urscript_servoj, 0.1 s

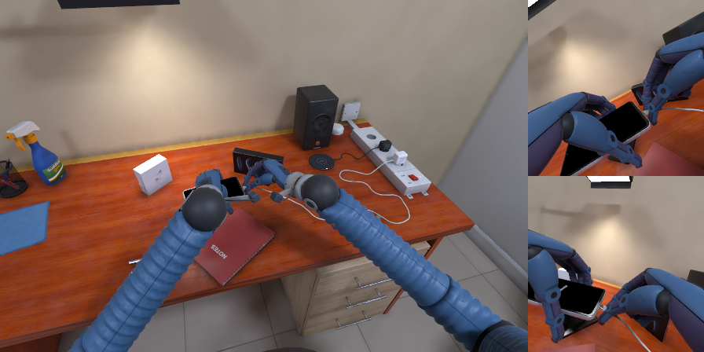R joints 14 36 -23 125 -151 43 -131, 656 -130 118, 35 62 -70, 90 -1 44, 2, tips 17 27 144, 16 49 143, 7 38 68, -9 36 57. L joints 28 13 -46 122 -11 -85 61, 639 -62 110, 37 -25 -89, -93 -15 -34, 66, tips 15 -1 146, 23 -87 142, 6 -76 142, -11 -78 137. Torso joints 364. Camera 92 -25 667, 72 -20 -66, -26 -97 1
servoj([0.2425, 0.6325, -0.3960, 2.1745, -2.6421, 0.7455, -2.2888]) # right
rq_move(251) # right
set_thumb([0.017, 0.027, 0.144]) # right
set_index([0.016, 0.049, 0.143]) # right
set_middle([0.007, 0.038, 0.068]) # right
set_ring([-0.009, 0.036, 0.057]) # right
servoj([0.4809, 0.2261, -0.7969, 2.1328, -0.1955, -1.4807, 1.0632]) # left
rq_move(110) # left
set_thumb([0.015, -0.001, 0.146]) # left
set_index([0.023, -0.087, 0.142]) # left
set_middle([0.006, -0.076, 0.142]) # left
set_ring([-0.011, -0.078, 0.137]) # left
set_torso([0.364])

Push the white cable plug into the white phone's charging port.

servoj([0.2435, 0.6284, -0.3984, 2.1756, -2.6473, 0.7488, -2.2883]) # right
rq_move(255) # right
set_thumb([0.017, 0.044, 0.143]) # right
set_index([0.018, 0.031, 0.134]) # right
set_middle([0.007, 0.037, 0.066]) # right
servoj([0.4818, 0.2258, -0.7974, 2.1332, -0.1959, -1.4827, 1.0620]) # left
rq_move(143) # left
set_thumb([0.017, -0.027, 0.148]) # left
set_index([0.021, -0.057, 0.137]) # left
set_middle([0.006, -0.073, 0.141]) # left
set_ring([-0.010, -0.074, 0.136]) # left
